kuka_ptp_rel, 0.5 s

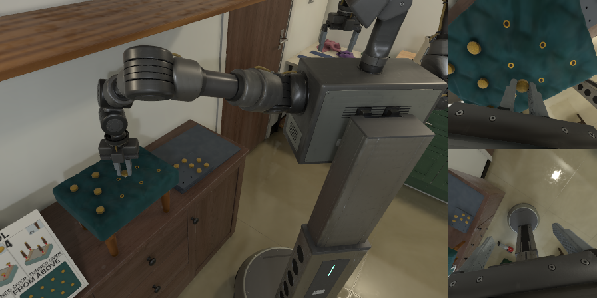R joints 159 8 -123 113 -40 55 -160, 381 -70 581, 0 0 -100, 0 -100 0, 110. L joints 49 126 -89 105 -52 14 74, 76 713 278, 0 0 -100, -1 -100 0, 22. Torso joints 877. Base. Camera -652 525 970, 76 -14 -64, -14 -99 6

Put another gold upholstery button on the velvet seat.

R: PTP_REL {A1 0.02, A2 -0.04, A3 -0.08, A4 -0.19, A5 -0.04, A6 0.15, A7 -0.16}
L: PTP_REL {A1 2.02, A2 2.32, A3 -7.27, A4 -2.28, A5 3.56, A6 0.74, A7 -5.46}
L: GRIP(0.0)
SET_torso({t1 -0.8})
